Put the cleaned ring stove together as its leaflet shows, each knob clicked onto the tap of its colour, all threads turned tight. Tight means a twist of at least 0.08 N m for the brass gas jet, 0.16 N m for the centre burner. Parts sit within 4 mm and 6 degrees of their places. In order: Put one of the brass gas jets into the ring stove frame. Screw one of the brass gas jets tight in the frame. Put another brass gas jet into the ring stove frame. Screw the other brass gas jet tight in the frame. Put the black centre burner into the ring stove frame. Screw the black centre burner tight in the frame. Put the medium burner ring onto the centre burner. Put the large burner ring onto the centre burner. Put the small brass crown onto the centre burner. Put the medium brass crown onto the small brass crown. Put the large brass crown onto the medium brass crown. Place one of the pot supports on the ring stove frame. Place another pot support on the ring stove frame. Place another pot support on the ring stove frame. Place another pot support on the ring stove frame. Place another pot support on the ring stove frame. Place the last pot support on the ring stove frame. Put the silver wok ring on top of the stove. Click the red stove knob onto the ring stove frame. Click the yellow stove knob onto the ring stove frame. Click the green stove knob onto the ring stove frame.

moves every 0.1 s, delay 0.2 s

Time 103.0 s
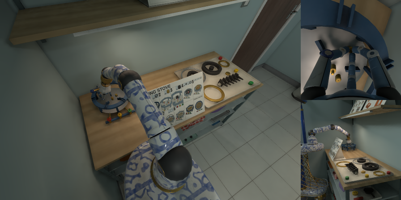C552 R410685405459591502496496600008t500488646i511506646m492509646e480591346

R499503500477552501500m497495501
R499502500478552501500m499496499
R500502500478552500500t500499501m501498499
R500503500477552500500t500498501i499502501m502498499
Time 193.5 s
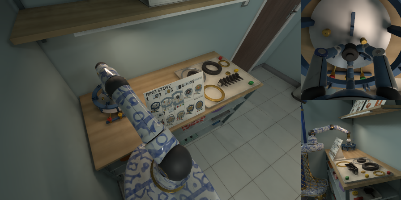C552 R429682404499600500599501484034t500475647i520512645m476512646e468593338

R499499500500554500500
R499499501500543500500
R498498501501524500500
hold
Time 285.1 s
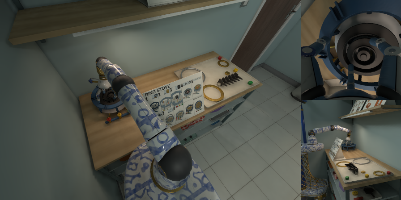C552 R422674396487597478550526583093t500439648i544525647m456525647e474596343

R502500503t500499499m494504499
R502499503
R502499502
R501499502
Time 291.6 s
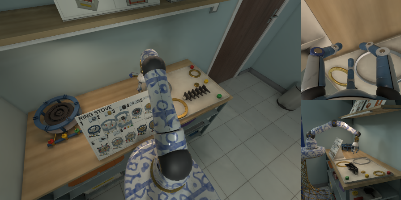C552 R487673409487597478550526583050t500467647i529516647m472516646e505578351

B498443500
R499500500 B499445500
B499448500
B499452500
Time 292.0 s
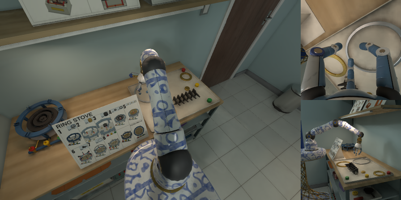C552 R487674409487597478550526583050t500467647i529516647m472516646e505578350

B499456500
B499460500
B499465499
B499470499
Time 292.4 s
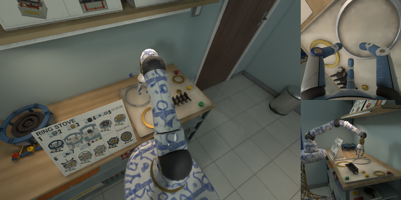C552 R486674409487597478550526583050t500467647i529516647m472516646e504578350

B499475500
B499480500
B500485500
B500491500
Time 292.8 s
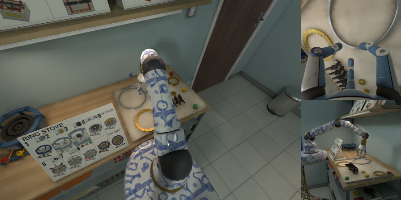C552 R486674409487597478550526583050t500467647i529516647m472516646e504578350

hold
hold
hold
hold
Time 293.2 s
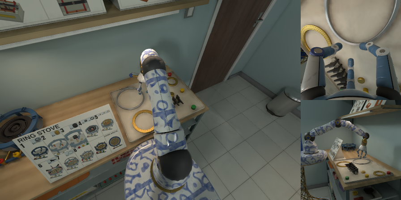C552 R487673409487597478550526583050t500467647i529516647m472516646e505578351

R511501502501500499500
R522502503502500499500
R532503505504500498500
R537503506505500498500
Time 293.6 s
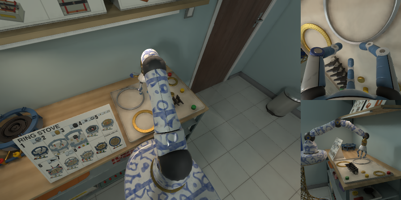C552 R491674410488597479550524583050t500467647i529516647m472516646e507577351

R543504507505500497500
R547504508505500497500
R549504508505500496500
R549505508506500496500
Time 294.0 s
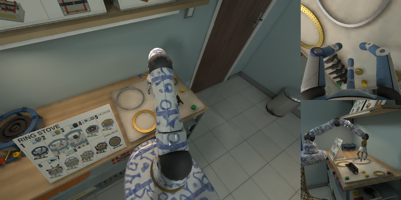C552 R508676413491599486551517585050t500467647i529516647m472516646e513575351

R549505508506500496500
R548505508505499497500
R544506506505499497500
R539507506505500497500
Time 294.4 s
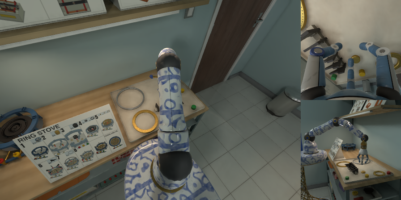C552 R529678417496600493551508586050t500467647i529516647m472516646e521575351

R532508505504500497500
R524509504503500498500
R515511503
R506511501
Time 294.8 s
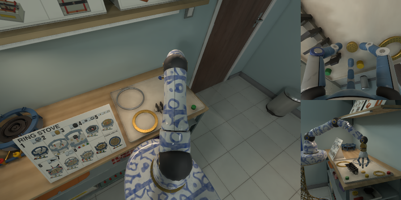C552 R542681419499600499551501586050t500467647i529516647m472516646e527577352

R501507500
hold
hold
hold
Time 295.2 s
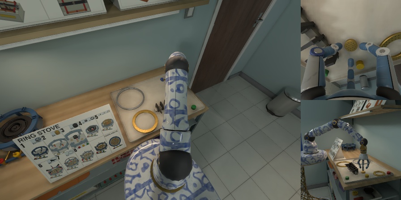C552 R544684420500600500551501586050t500467647i529516647m472516646e528579353

R500506501
R500513501
R500517501
R500517501
R500514500
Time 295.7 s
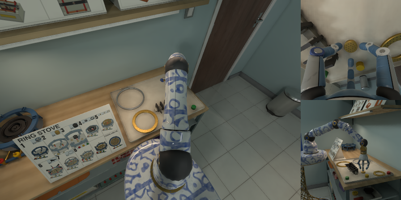C552 R544688420500600499551501586050t500467647i529516647m472516646e528582354

R500511500
hold
R500502500
hold
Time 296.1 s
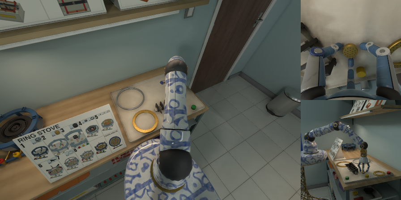C552 R544693420500600500551500586049t500467647i528516646m472516646e528585355

hold
Rt500505500i496499501m504498501
hold
Rt500505500i496498500m504498500
Rt500501500i495498500m505498500
Rt500499500i495497500m505497500
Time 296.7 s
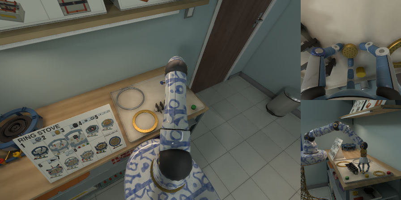C552 R544693421500600500551500586044t500471647i527515647m473515647e528585355

R499502499500500500500
Ri495498500m500500499
R499503499t500504499i496498499m504498499
Rt500508498i493496497m508496497
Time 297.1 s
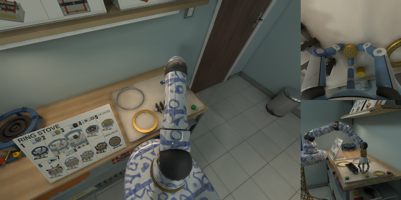C552 R544693420500600500551499586040t500470647i523513647m476514647e528584355

Rt500511496i490493495m513493495
Rt500509497i489494495
hold
Ri490495496
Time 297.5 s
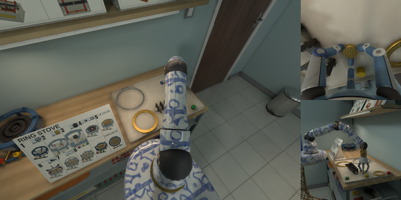C552 R544693420500600500551500586037t500473646i521512646m477514646e528585355

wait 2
R491500499
R482498498499499500500
R472496497500498500500
R466493496500497500500
R459490496500496500500
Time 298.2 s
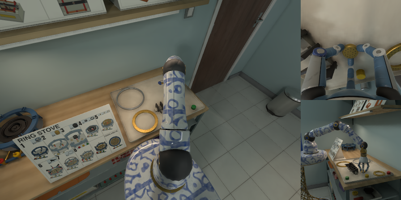C552 R538693419500600500550500587037t500473646i521513646m476513646e524583354

R454489496500496500500
R451490495500496500500
R449489495500496500500
R448489495499496500500
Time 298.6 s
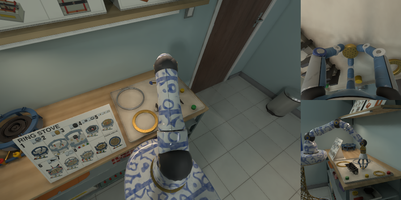C552 R519689418500600500545499589037t500473646i521513646m476513646e514578352

R449489495499496500500
R452491495500496500500
R457491495500496501500
R464492496500497501500
